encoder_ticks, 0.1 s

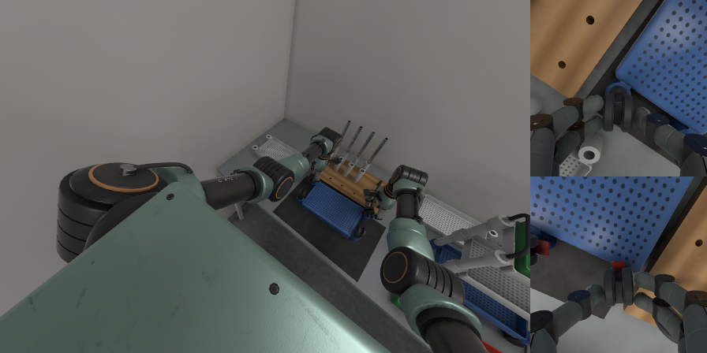R joints 45 -12 40 -8 -86 -18, 627 -120 79, 0 0 -100, 89 45 0, 30, tips 0 -24 146, 12 24 146, -12 23 146. L joints 49 -8 35 -5 -84 37, 638 152 77, 0 0 -100, -87 -50 1, 29, tips 0 23 145, 12 -23 146, -12 -23 147. Torso joints 769. Base. Head 37 55. Camera 113 44 768, 45 35 -82, 61 -79 0
2565,1916,2501,1956,1074,1847,30,0,-24,146,12,24,146,-12,23,146,2601,1954,2442,1988,1097,2466,29,0,23,145,12,-23,146,-12,-23,147,769,0,0,2048,2474,2674

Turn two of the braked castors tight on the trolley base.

2571,1917,2480,1957,1090,1850,22,0,-19,146,12,20,146,-12,19,147,2609,1955,2418,1988,1114,2469,11,0,20,145,12,-19,146,-12,-18,147,769,0,0,2048,2474,2674
